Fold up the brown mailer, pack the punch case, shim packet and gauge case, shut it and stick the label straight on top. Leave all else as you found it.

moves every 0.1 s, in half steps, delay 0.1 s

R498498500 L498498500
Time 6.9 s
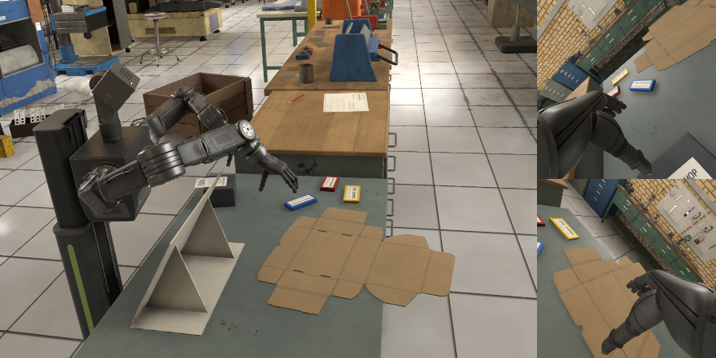C525 R497671602500600500600500494081t513490603i518589604m503590605r489590602l476588586e429620542 L465686687500600500400500506081t513510603i518411604m503410605r489410602l476412586e409646757

R498496500 L498496500
R498488500e502492500 L498488498e502490498
R498478498e502480500 L498478498e502478498
R496466497e502466500 L498466498e502464498
R496456497e502456500 L496454499e502456500
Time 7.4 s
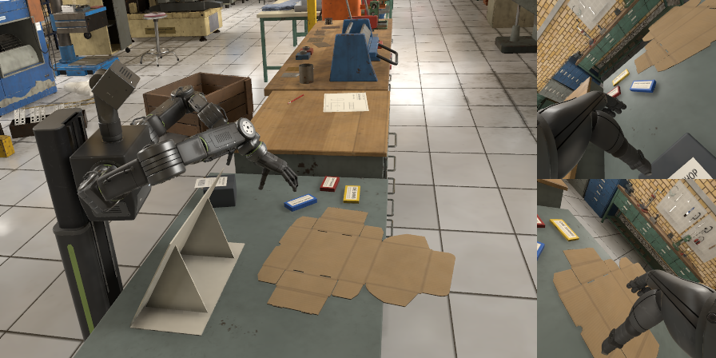C525 R497668603500600500600500494081t513490603i518589604m503590605r489590602l476588586e429617542 L466684687500600500400500506081t513510603i518411604m503410605r489410602l476412586e409643757

R498444500e500448500 L496444499e502448500
R498436500e500444502 L498434500e502442498
R498436500e500446502 L498436500e502442498
R498442498e500448502 L498440498e502446498
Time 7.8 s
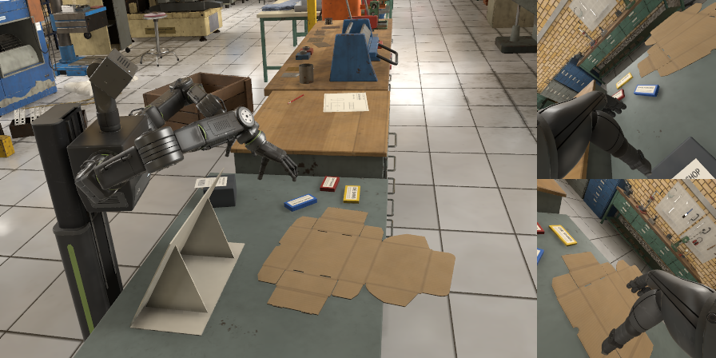C525 R497660603500600500600500494081t513490603i518589604m503590605r489590602l476588586e428610542 L465675687500600500400500506081t513510603i518411604m503410605r489410602l476412586e409636757

R498450498e502452500 L498450498e502450498
R498446498e502450500 L498448498e502450498
R496444499e502448500 L498446500e502448500
R496444499e500446500 L498444500e500446500
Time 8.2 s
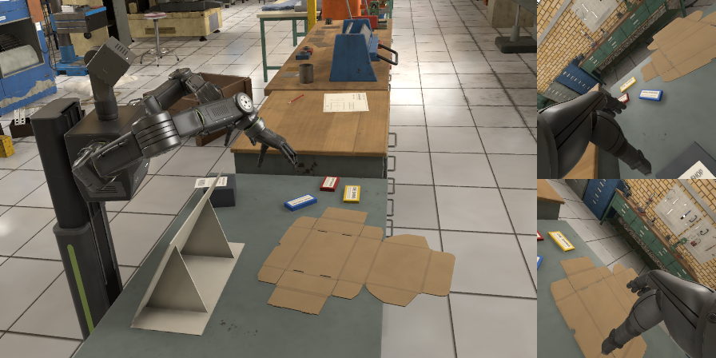C525 R497650602500600500600500494081t513490603i518589604m503590605r489590602l476588586e428601542 L466666686500600500400500506081t513510603i518411604m503410605r489410602l476412586e409626757

R496448499e502448500 L496448499e500446500
R498448498e502448500 L496448499e502446498
R498448498e502448500 L498446498e502446498
R498446498e502448502 L498444498e502446498
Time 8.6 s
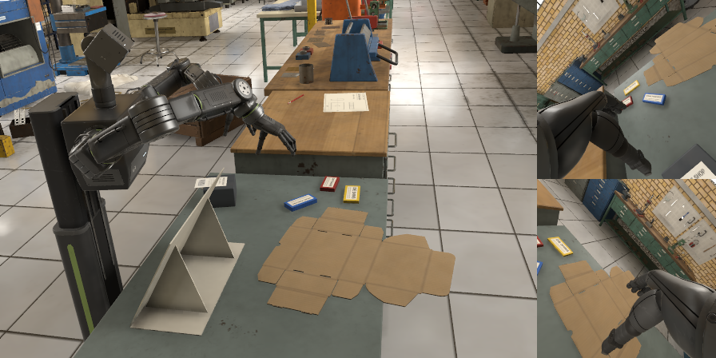C525 R497641603500600500600500494081t513490603i518589604m503590605r489590602l476588586e428591542 L465656687500600500400500506081t513510603i518411604m503410605r489410602l476412586e409617757

R498446500e502450502 L498446498e502448498
R498446500e502450502 L498448500e502450500
R496448499e502450500 L498450500e502450500
R496446497e502448500 L498446500e502446500
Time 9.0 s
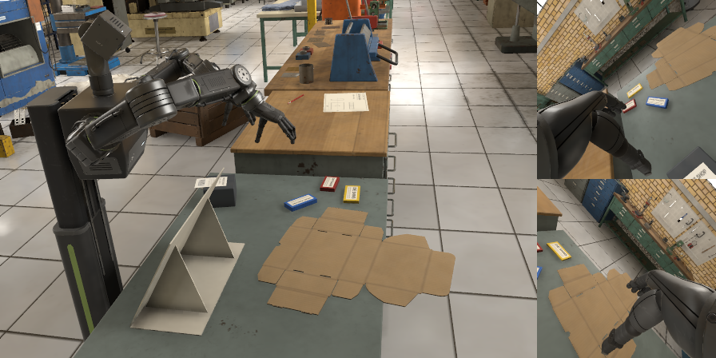C525 R497631603500600500600500494081t513490603i518589604m503590605r489590602l476588586e428582542 L466647686500600500400500506081t513510603i518411604m503410605r489410602l476412586e409607757

R496444497e502448500 L496444499e502444498
R498446498e502448502 L496444497e502444498
R498450500e502450502 L496448497e502448498
R498452500e502452502 L498452498e502452498
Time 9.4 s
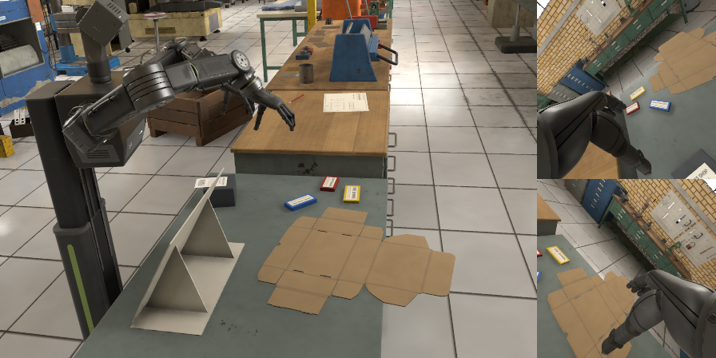C525 R497622602500600500600500494081t513490603i518589604m503590605r489590602l476588586e428572542 L465637687500600500400500506081t513510603i518411604m503410605r489410602l476412586e409598757

R498458500e502456500 L498458500e502454500
R496468497e504464501 L498468500e502462500
R496482497e504478501 Le502476500
hold
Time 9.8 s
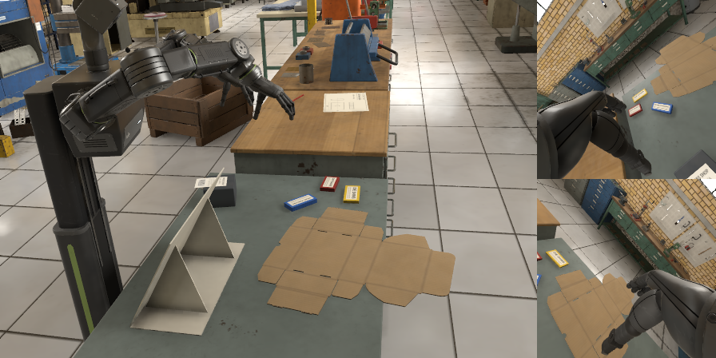C525 R497614603500600500600500494081t513490603i518589604m503590605r489590602l476588586e428564542 L465630687500600500400500506081t513510603i518411604m503410605r489410602l476412586e409590757

hold
hold
B499499499
B494492490
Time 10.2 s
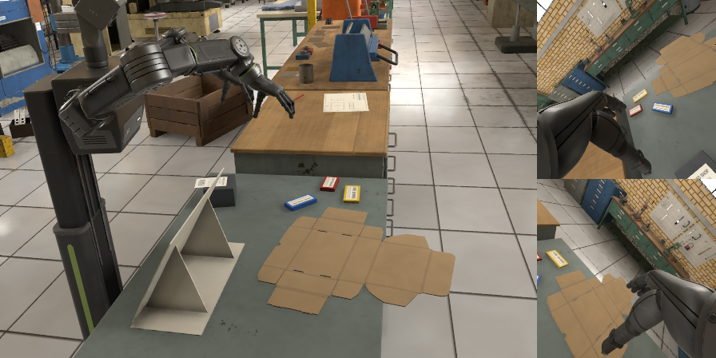C525 R497614602500600500600500494081t513490603i518589604m503590605r489590602l476588586e428563542 L466629686500600500400500506081t513510603i518411604m503410605r489410602l476412586e409589757

L496496497 B484480476
B475469463
B470463456
B471464456
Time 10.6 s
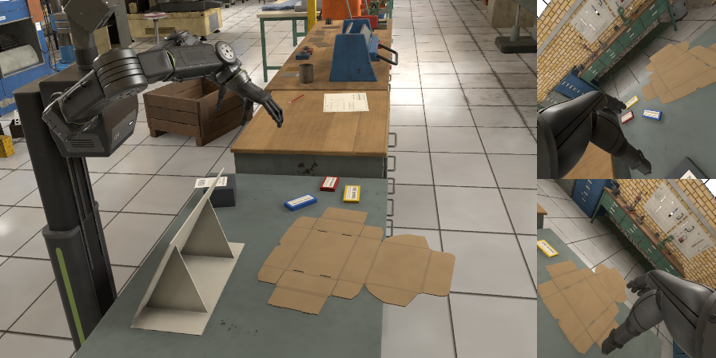C525 R486614582500600499599500486081t513490603i518589604m503590605r489590602l476588586e415563529 L461630669500600500401500514081t513510603i518411604m503410605r489410602l476412586e410588746

B476470464
B485481478
hold
L511506518
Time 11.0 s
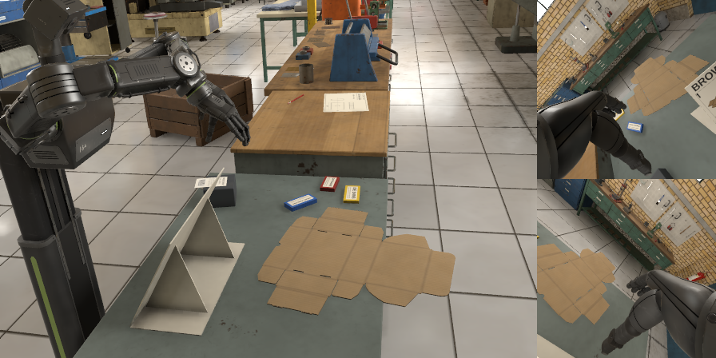C525 R468613558500600501597500477081t513490603i518589604m503590605r489590602l476588586e393563513 L452628646500600501403500523081t513510603i518411604m503410605r489410602l476412586e410589727

hold
hold
hold
hold
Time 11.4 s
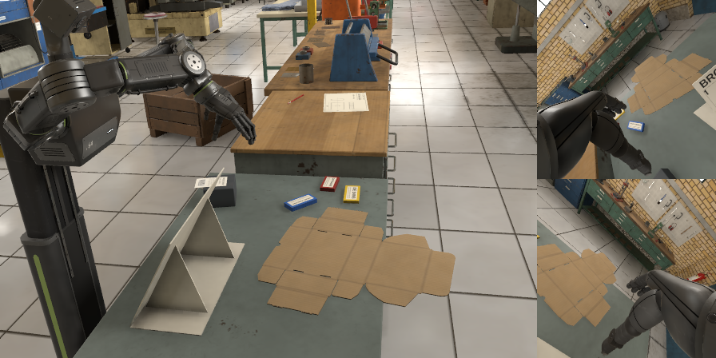C525 R471614561500600500597500477081t513490603i518589604m503590605r489590602l476588586e393563513 L455630649499600500403499523081t513510603i518411604m503410605r489410602l476412586e410588728

hold
hold
hold
hold
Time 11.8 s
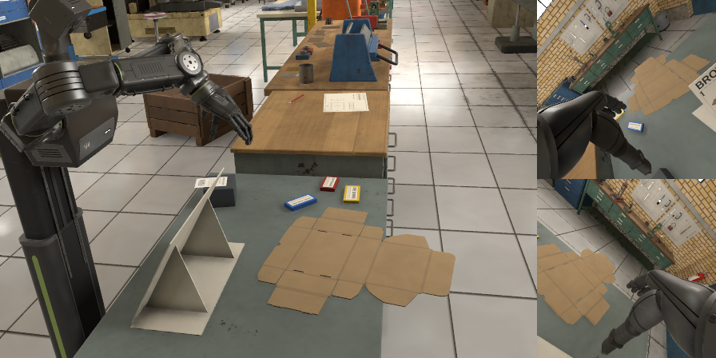C525 R470614560500600500597500477081t513490603i518589604m503590605r489590602l476588586e392563513 L454629649500600500403500523081t513510603i518411604m503410605r489410602l476412586e410588728

hold
hold
R490492474 L495498471497500506500t500496501i500504501m500504500r500505500l500503502
R486486451 L497500445494502513500t500490501i500510501m500510500r500510500l500507504e544460459
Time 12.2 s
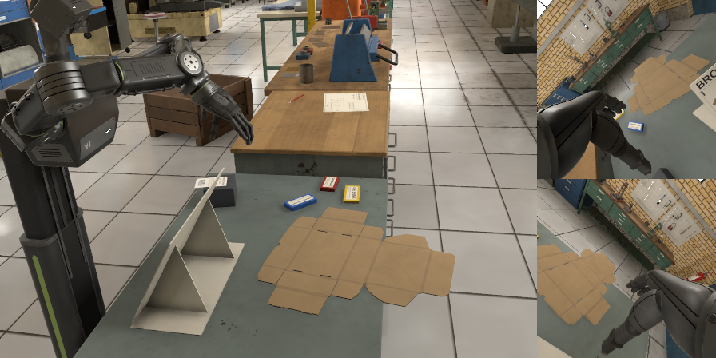C525 R470613560500600500597500477081t513490603i518589604m503590605r489590602l476588586e392563513 L454629648500600500403500523081t513510603i518411604m503411605r489410602l476412586e410588728

R479480419 L499500411493502517500t500489501i500513501m500512500r500512500l500509504e567436430
R475476398 L499500390493502517500t500487500i500512500m500512500r500512500l501510504e574430413
R471472387 L495502375493502517500t500489500i500511500m500512500r500512500l501509503e580446400
R469470387 L494504373491502517500t500497500i500501500m500501500r500506500e575460393
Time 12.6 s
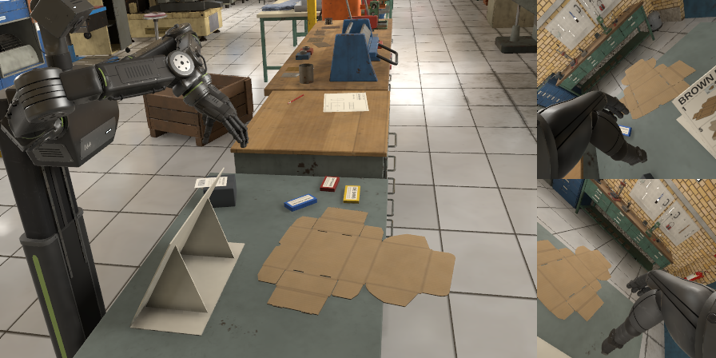C525 R467610546500600500597500477081t513490603i518589604m503590605r489590602l476588586e385565505 L454629633489599496403491524059t513496605i518426606m503424605r490425602l477423591e420580718

R468468389 L496506373491502519500t501484499i500508500m500505500r500505500l500506500e570474390
R470470391 L495508375491502519500t500496500i500503500m500504500r500503500l500504500e561484391
R473472396 L495510375489504518500t500490499i500505499m500504499e554496390
R474474404 L495514375489504516500t499503500i500500499m500503500e547504390
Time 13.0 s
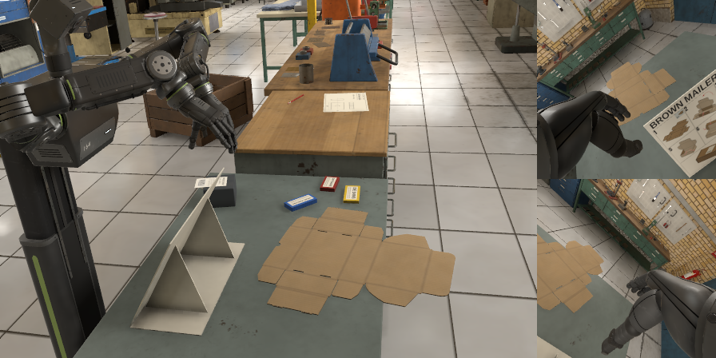C525 R462605526500600500597500477081t513490603i518589604m503590605r489590602l476588586e373568497 L453631610478597492405481526042t513486604i518433606m503431605r490431602l477430592e433573698

R479478421 L497516376489502516500i500499500m500501500e541512391
R482482442 L497522378489502516500e535520390
R490488466 L496526380489502516500
L498530384489502516500
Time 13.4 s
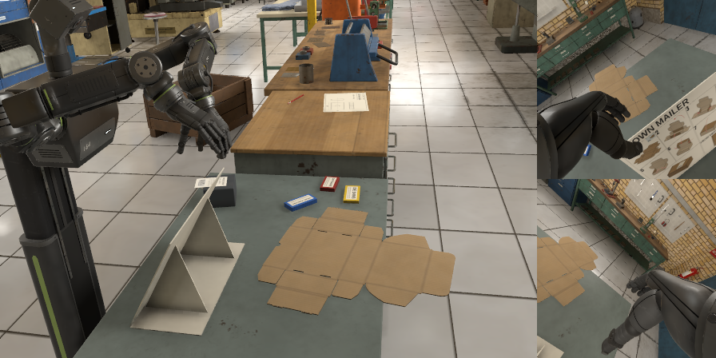C525 R459602512500600500597500477081t513490603i518589604m503590605r489590602l476588586e366572493 L452634588467594487409472529044t512488604i518432605m503432605r490432602l477430592e440574678

L498536392489502518500
R497498504 L498540404489502518500
L497540422489502516500
L497536445491502517500
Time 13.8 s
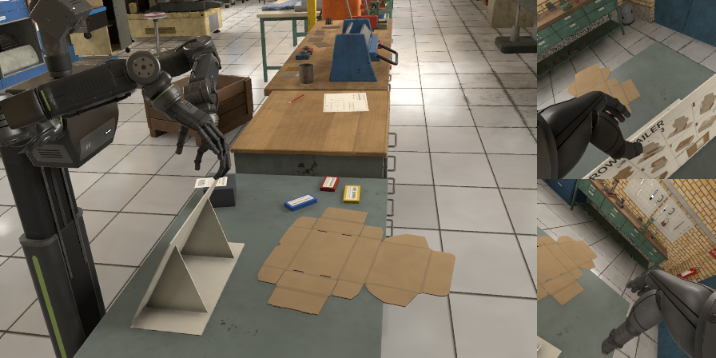C525 R459601511500600500597500477081t513490603i518589604m503590605r489590602l476588586e365572492 L452640568456588483413463532044t512488604i518432605m503432605r490432602l477430592e444582661

L497522469492500511500
hold
L500502500
hold
